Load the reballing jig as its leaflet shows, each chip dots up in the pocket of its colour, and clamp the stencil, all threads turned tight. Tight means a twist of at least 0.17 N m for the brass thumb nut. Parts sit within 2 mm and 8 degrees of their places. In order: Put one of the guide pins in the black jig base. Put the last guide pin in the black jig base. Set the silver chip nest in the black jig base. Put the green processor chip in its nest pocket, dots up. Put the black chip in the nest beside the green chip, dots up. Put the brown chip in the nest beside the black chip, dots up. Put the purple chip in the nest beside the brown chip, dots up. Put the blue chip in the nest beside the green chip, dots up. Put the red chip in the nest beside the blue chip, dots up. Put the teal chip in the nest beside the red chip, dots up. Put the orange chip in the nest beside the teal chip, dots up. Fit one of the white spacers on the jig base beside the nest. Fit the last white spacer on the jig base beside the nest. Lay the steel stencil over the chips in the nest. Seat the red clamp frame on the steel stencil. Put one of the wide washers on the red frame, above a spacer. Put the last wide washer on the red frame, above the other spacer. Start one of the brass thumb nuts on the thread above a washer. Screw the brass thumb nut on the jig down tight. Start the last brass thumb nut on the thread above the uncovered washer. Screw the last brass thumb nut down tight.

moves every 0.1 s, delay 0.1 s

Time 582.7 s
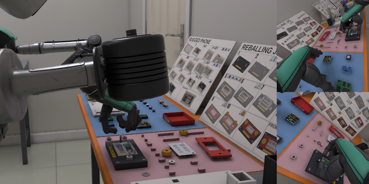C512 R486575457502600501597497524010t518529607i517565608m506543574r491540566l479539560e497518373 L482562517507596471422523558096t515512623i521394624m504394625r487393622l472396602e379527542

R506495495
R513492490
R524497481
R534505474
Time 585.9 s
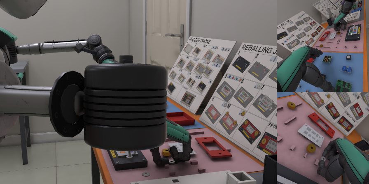C512 R517586433502600501597497526004t518533606i518560608m506543574r491540566l479539560e494524341 L482562517507596471422523558096t515512623i521394624m504394625r487393622l472396602e379527542

R500500500m500500497r500500497
Rm500500497l501501498
Rr499501498l500501498
hold
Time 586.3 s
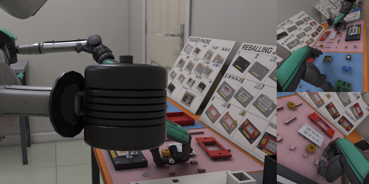C512 R517586433502600501597497526003t518533606i518559608m506543570r491540562l479539557e494524341 L482562517507596471422523558096t515512623i521394624m504394625r487393622l472396602e379527542

R500499500m500500499
R499492501
R496485503
R485482510e502489510
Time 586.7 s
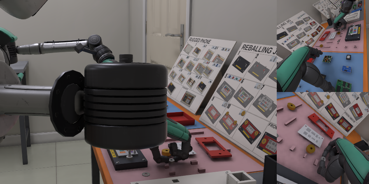C512 R517584434502600501597498526003t518533606i518559608m506543568r490541561l478540555e494524341 L482562517506596471422523558096t515512623i521394624m504394625r487393622l472396602e379527542

R474482519e505489521
R467484526e507491530
R463488528500501500500e506492537
R462488529
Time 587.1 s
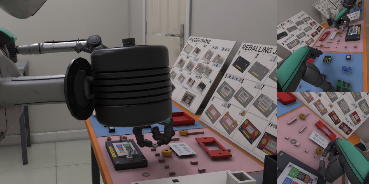C512 R505577442503600501597497525003t518533606i518559608m506543568r490541561l478540555e496520348 L482562517506596471422523558096t515512623i521394624m504394625r487393622l472396602e379527542

R462489528
R464492526
R469495523
R479501516
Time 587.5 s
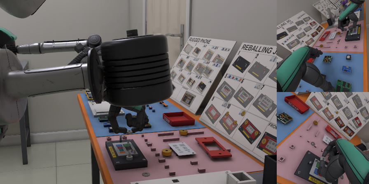C512 R490573454503600502597497525003t518534606i518559608m506543568r490541561l478540555e497518365 L482562517507596471422523558096t515512623i521394624m504394625r487393622l472396602e379527542

R489507509500501501500
R496506503
R499502500500500500500
hold
